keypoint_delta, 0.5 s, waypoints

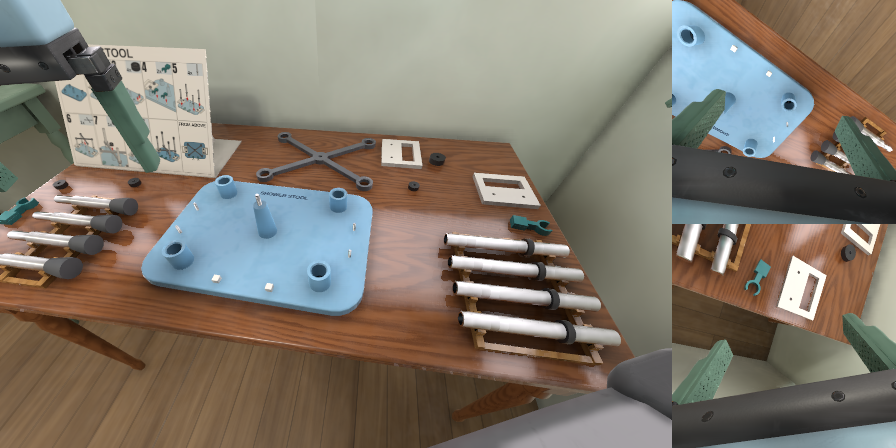R 547 200 365, -43 84 34, -37 -50 78, 110. L -234 138 197, 0 100 0, -97 0 -24, 110. Base. Camera 444, 0 74 67, 100 0 0

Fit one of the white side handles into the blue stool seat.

R461587568466479442520536484 L500501500499500500499500500
